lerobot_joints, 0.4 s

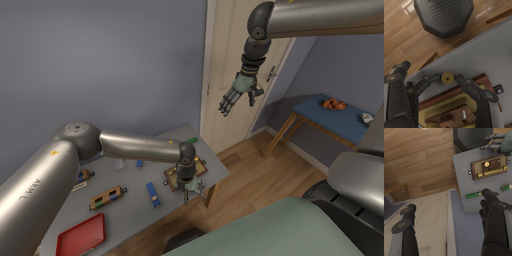R joints -28 136 31 102 -74 36 42, 502 -379 351, 0 0 -100, 0 100 0, 126, tips 0 -75 145, 23 74 147, 0 74 147, -23 74 147. L joints 86 -6 -114 99 -67 -8 80, 353 -86 18, -1 0 -100, 41 91 0, 31, tips 0 25 144, 23 -79 144, 0 -24 146, -23 -80 144. Torso joints 782. Base. Camera 131 -30 691, 66 -23 -71, -34 -94 0
{"right_j1.pos": -28.5, "right_j2.pos": 135.6, "right_j3.pos": 31.2, "right_j4.pos": 102.5, "right_j5.pos": -73.8, "right_j6.pos": 36.4, "right_j7.pos": 41.5, "right_grip.pos": 100, "right_thumb_x.pos": 0.0, "right_thumb_y.pos": -75.3, "right_thumb_z.pos": 145.1, "right_index_x.pos": 23.0, "right_index_y.pos": 73.6, "right_index_z.pos": 146.7, "right_middle_x.pos": 0.0, "right_middle_y.pos": 73.6, "right_middle_z.pos": 146.7, "right_ring_x.pos": -23.0, "right_ring_y.pos": 73.6, "right_ring_z.pos": 146.7, "left_j1.pos": 85.8, "left_j2.pos": -6.2, "left_j3.pos": -113.7, "left_j4.pos": 99.1, "left_j5.pos": -67.3, "left_j6.pos": -7.6, "left_j7.pos": 80.1, "left_grip.pos": 25, "left_thumb_x.pos": 0.0, "left_thumb_y.pos": 25.2, "left_thumb_z.pos": 144.4, "left_index_x.pos": 23.0, "left_index_y.pos": -79.4, "left_index_z.pos": 143.9, "left_middle_x.pos": 0.0, "left_middle_y.pos": -24.0, "left_middle_z.pos": 146.4, "left_ring_x.pos": -23.0, "left_ring_y.pos": -80.1, "left_ring_z.pos": 143.7, "t1.pos": 782.2, "forward.pos": 0.0, "left.pos": 0.0, "turn_left.pos": 0.0}

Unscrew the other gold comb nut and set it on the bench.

{"right_j1.pos": -28.5, "right_j2.pos": 135.6, "right_j3.pos": 31.2, "right_j4.pos": 102.5, "right_j5.pos": -73.8, "right_j6.pos": 36.3, "right_j7.pos": 41.6, "right_grip.pos": 100, "right_thumb_x.pos": 0.0, "right_thumb_y.pos": -75.3, "right_thumb_z.pos": 145.1, "right_index_x.pos": 23.0, "right_index_y.pos": 73.6, "right_index_z.pos": 146.7, "right_middle_x.pos": 0.0, "right_middle_y.pos": 73.6, "right_middle_z.pos": 146.7, "right_ring_x.pos": -23.0, "right_ring_y.pos": 73.6, "right_ring_z.pos": 146.7, "left_j1.pos": 89.0, "left_j2.pos": -5.2, "left_j3.pos": -110.1, "left_j4.pos": 102.3, "left_j5.pos": -70.3, "left_j6.pos": -5.1, "left_j7.pos": 82.3, "left_grip.pos": 21, "left_thumb_x.pos": 0.0, "left_thumb_y.pos": 24.4, "left_thumb_z.pos": 145.2, "left_index_x.pos": 23.0, "left_index_y.pos": -103.1, "left_index_z.pos": 129.1, "left_middle_x.pos": 0.0, "left_middle_y.pos": -22.8, "left_middle_z.pos": 146.3, "left_ring_x.pos": -23.0, "left_ring_y.pos": -102.2, "left_ring_z.pos": 128.9, "t1.pos": 782.3, "forward.pos": 0.1, "left.pos": -0.1, "turn_left.pos": 0.0}
